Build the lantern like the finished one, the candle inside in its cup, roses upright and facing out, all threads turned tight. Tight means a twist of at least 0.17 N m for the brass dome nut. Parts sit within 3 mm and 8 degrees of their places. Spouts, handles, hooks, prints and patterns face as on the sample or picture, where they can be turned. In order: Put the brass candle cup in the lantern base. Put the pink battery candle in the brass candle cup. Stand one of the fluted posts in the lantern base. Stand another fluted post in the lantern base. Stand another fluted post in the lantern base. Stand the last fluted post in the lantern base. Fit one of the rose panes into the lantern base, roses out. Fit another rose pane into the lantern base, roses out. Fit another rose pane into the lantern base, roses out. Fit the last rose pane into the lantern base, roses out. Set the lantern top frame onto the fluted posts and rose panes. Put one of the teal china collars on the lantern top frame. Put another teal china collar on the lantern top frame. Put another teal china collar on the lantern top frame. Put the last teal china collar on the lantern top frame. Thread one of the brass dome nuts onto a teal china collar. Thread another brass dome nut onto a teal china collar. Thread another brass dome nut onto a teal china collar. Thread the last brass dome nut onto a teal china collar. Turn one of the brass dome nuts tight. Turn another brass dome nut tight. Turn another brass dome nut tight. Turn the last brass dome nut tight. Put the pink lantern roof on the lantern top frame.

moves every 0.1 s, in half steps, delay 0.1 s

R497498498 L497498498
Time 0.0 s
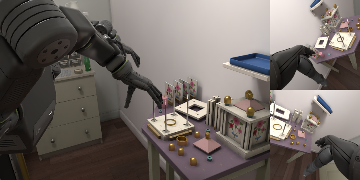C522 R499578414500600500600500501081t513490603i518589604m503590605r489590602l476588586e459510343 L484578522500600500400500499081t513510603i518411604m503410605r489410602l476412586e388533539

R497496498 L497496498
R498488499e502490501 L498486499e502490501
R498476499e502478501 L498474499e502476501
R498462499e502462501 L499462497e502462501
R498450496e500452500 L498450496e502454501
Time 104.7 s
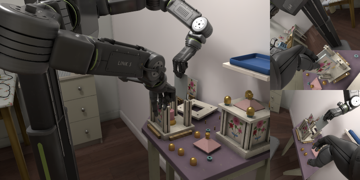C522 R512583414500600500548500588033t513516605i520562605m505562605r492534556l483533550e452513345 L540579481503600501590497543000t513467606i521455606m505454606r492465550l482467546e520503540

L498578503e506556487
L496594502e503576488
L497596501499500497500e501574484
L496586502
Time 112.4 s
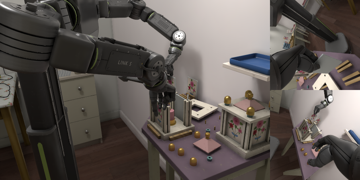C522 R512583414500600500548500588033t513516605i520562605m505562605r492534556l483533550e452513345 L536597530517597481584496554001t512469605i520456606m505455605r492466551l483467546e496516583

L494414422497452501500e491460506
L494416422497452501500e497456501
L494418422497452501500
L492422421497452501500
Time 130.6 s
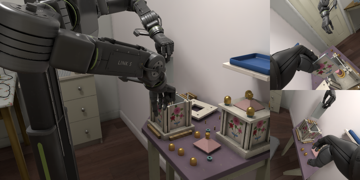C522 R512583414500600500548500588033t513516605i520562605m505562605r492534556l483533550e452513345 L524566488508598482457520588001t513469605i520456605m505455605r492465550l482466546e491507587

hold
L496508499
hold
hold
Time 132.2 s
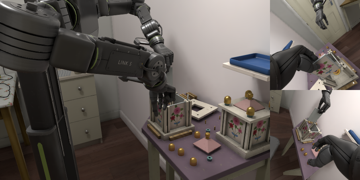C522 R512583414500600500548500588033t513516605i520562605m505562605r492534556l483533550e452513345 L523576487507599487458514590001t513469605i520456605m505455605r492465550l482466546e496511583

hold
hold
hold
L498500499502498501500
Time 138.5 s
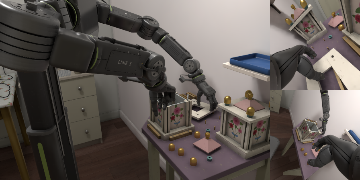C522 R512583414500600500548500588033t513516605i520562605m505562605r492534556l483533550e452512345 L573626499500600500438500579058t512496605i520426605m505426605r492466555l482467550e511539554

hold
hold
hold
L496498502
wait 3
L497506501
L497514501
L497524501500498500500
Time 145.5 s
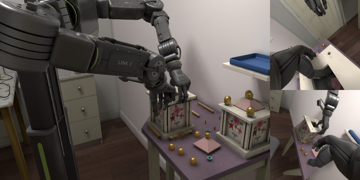C522 R512583414500600500548500588033t513516605i520562605m505562605r492534556l483533550e452512345 L534598463498600501461499592038t513488605i519437605m505437605r491464547l482465543e517519550

L498512503
L498512503
L499510502
L499510502
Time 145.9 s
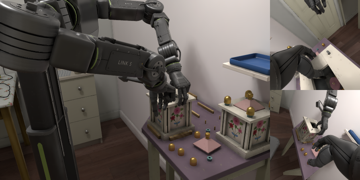C522 R512583414500600500548500588033t513516605i520562605m505562605r492534556l483533550e452512345 L534600463498600501461499592038t513488605i519437605m505437605r491464547l482465543e517520550

hold
hold
L498498503t501468491i499516496
hold
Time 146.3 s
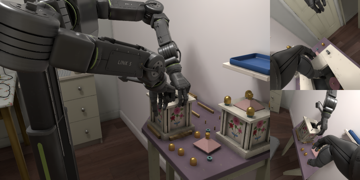C522 R512583414500600500548500588033t513516605i520562605m505562605r492534556l483533550e452512345 L534601463498600501460498592038t513488605i519437605m505437605r491464547l482465543e517521550

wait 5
L497500501
hold
L497502501
hold
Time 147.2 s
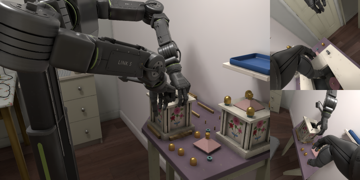C522 R512583414500600500548500588033t513516605i520562605m505562605r492534556l483533550e452512345 L534601463498600501460498592038t512488605i520437605m505437605r491464547l482465543e517521550

hold
L498502503
hold
L497504501
L497504501
L497506501
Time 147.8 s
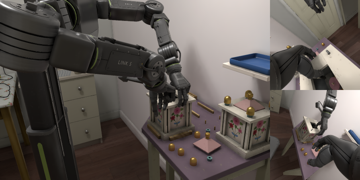C522 R512583414500600500548500588033t513516605i520562605m505562605r492534556l483533550e452512345 L534601463498600501460498592038t512488605i520437605m505437605r491464547l482465543e517521550

hold
hold
L499498502500500500500
hold
hold
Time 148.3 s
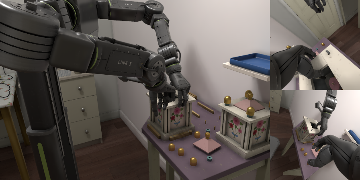C522 R512583414500600500548500588033t513516605i520562605m505562605r492534556l483533550e452512345 L534601463498600502460498592038t512488604i520437605m505437605r491464547l482465543e517521549

hold
hold
hold
L496500502498500499500
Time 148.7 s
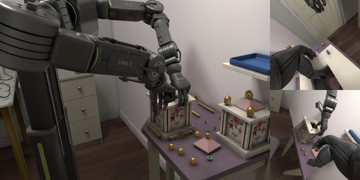C522 R512583414500600500548500588033t513516605i520562605m505562605r492534556l483533550e452512345 L534601463498600502460498592038t512488605i520437605m505437605r491464547l482465543e517521549

L496500502497500498500
L496500502495500497500
L496500502493500496500
hold
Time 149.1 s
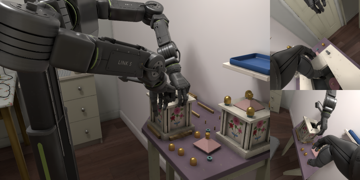C522 R512583414500600500548500588033t513516605i520562605m505562605r492534556l483533550e452512345 L534601463499600500460500592038t512488604i520437605m505437605r491464547l482465543e517522550

L498502503
hold
L499502502497500501500
hold
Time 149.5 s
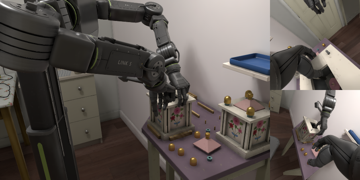C522 R512583414500600500548500588033t513516605i520562605m505562605r492534556l483533550e452512345 L534601463500600499460501592038t512488604i520437605m505437605r491464547l482465543e516523551

hold
L498502503498500499500
L497498501500500500500
L497496501502500501500
L499492502503498502500
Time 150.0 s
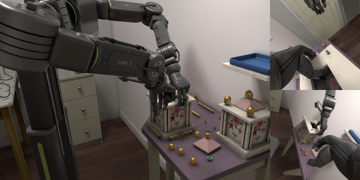C522 R512583414500600500548500588033t513516605i520562605m505562605r492534556l483533550e452512345 L534601463500600498460502592038t512488604i520437605m505437605r491464547l482465543e516523551

L499492502505498503500
L499492502t503469491
hold
hold
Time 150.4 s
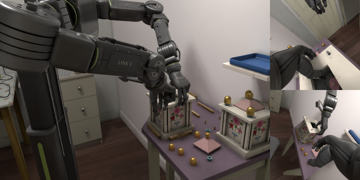C522 R512583414500600500548500588033t513516605i520562605m505562605r492534556l483533550e452512345 L534600463498600501459499591038t512488604i520437605m505437605r491464547l482465543e517521550

hold
L497498501499500497500
hold
L498498503498498496500
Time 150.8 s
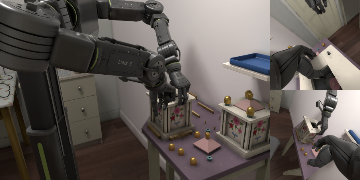C522 R512583414500600500548500588033t513516605i520562605m505562605r492534556l483533550e452512345 L534600463499600501459499591038t512488604i520437605m505437605r491464547l482465543e517521550

L498498503497498498500
hold
hold
hold
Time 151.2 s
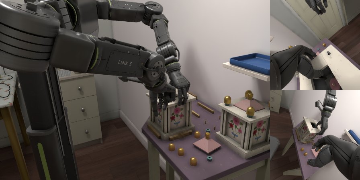C522 R512583414500600500548500588033t513516605i520562605m505562605r492534556l483533550e452512345 L534600463500600499458501591038t512488604i520437605m505437605r491464547l482465543e516522551

hold
L497502501
L496506502
L496508502
L498508503
Lt504469491
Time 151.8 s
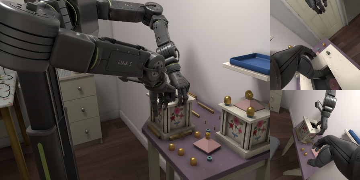C522 R512583414500600500548500588033t513516605i520562605m505562605r492534556l483533550e452512345 L534600463500600499458501591038t512488604i520437605m505437605r491464547l482465543e516523551

hold
L499498502
hold
hold
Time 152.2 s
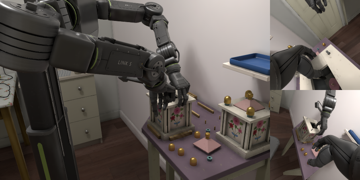C522 R512583414500600500548500588033t513516605i520562605m505562605r492534556l483533550e452512345 L534601463500600500458500591038t512488604i520437605m505437605r491464547l482465543e516523551

hold
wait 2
R495506516501498496500
R491514532499496490500
R481532562497490483500e538516511
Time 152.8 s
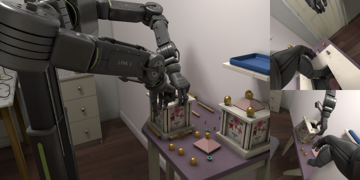C522 R512584415501600500548499588033t513516605i520562605m505562605r492534556l483533550e452512345 L534601463500600500458500591038t512488604i520437605m505437605r491464547l482465543e516523551

R473544588495486475500e557532516
R465556611495480468500
R460560622498478463500
R459560631500478460500
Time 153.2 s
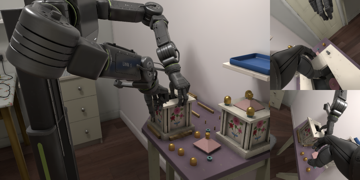C522 R509591426513599497541497591033t513516605i520562605m505562605r492534556l482533550e461517348 L534601463500600500458500591038t512488604i520437605m505437605r491464547l482465543e516523551

R459560631503478459500
R462560631503478459500
R464560627503476459500e545626577
R470560622502476461500
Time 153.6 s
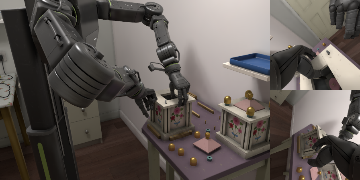C522 R503601447534594500527490596033t513516605i520562605m505562605r492534556l483533550e472535356 L534601463500600500458500591038t512488604i520437605m505437605r491464547l482465543e516523551

R476558616504474462500
R484556609504474462500
R489556600504474462500
R497552592502474463500e505570573 Lt505469491
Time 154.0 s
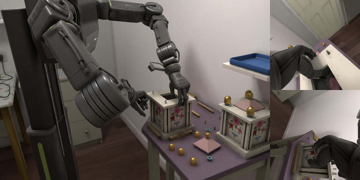C522 R500611467553584508510484598033t513516605i520562605m505562605r492534556l483533550e476554370 L534601463500600500458500591038t512488604i520437605m505437605r491464547l482465543e516523551

R504548582503476466500e504556567
R506538564503480471500e504540553
R506528545502484479500
R502516525
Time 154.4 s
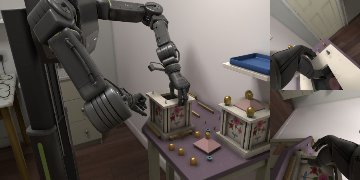C522 R501618482567572518494482598033t513516605i520562605m505562605r492534556l483533550e477564381 L534601463500600499458500591038t513488605i520437605m505437605r491464547l482465543e516523551

R500506512502496494500
hold
hold
hold
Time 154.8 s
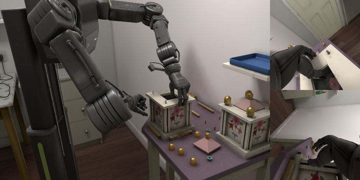C522 R501620485570568521489481598033t513516605i520562605m505562605r492534556l482533550e477566384 L534601463500600500458500591038t513488605i520437605m505437605r491464547l482465543e516523551

R500500500
hold
R502500504
R506500506
R507500507
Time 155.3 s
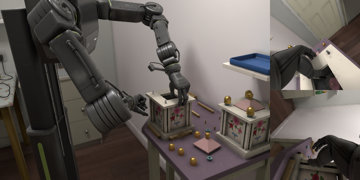C522 R502620485570568521489481598033t513516605i520562605m505562605r492534556l482533550e477566384 L534601463500600500458500591038t513488605i520437605m505437605r491464547l482465543e516523551

R510500507
R510500507497500501500
R508500505
R507502504
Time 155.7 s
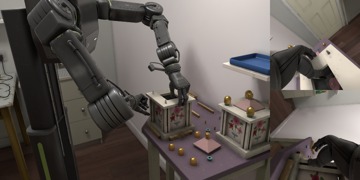C522 R504620486570568521489482598033t513516605i520562605m505562605r492534556l482533550e478566385 L534601463500600500458500591038t513488605i520437605m505437605r491464547l482465543e516523551

R502504504
R499504504
R499504504
R499504504
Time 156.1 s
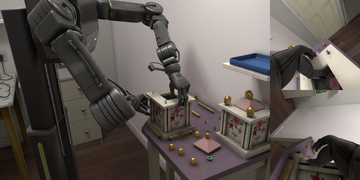C522 R504621487570569520489482598033t513516605i520562605m505562605r492534556l482533550e479566386 L534601463500600500458500591038t513488605i520437605m505437605r491464547l482465543e516523551

R499504504t500501500
R499504504
R499504504
R499502504 Lt503468491
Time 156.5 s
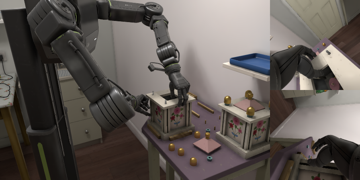C522 R505622488570569520489482598033t513516605i520562605m505562605r492534556l482533550e479567387 L534601463500600499458500591038t513488605i520437605m505437605r491464547l482465543e516523551

hold
R499500502
L497498501
Lt503469491
